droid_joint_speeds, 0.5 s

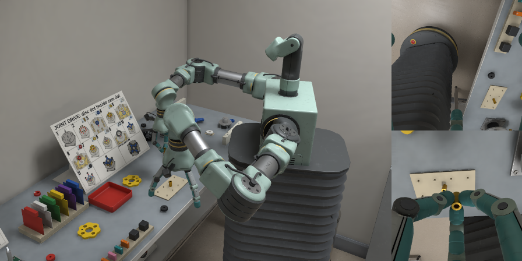R joints 95 18 -92 98 -120 107 11, 478 -28 152, 1 0 -100, -81 -58 -1, 7, tips 0 -12 146, 10 5 146, -10 5 146. L joints 110 78 -82 124 -126 141 15, 330 391 268, 1 0 -100, 94 34 0, 142, tips 0 82 147, 71 -41 147, -71 -41 147. Torso joints 339. Base. Camera 118 1382 1004, 15 -87 -47, -99 -17 1

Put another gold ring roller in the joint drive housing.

[0.06, 0.54, -0.11, 0.21, 0.04, -0.07, -0.44, 1.00, 0.000, 0.003, -0.001, 0.000, 0.000, 0.000, 0.003, -0.001, -0.001, 0.00, 0.01, 0.00, 0.00, 0.00, 0.00, -0.01, 0.00, 0.000, 0.000, 0.000, 0.000, 0.000, 0.000, 0.000, 0.000, 0.000, 0.000, 0.000, 0.000, 0.000]
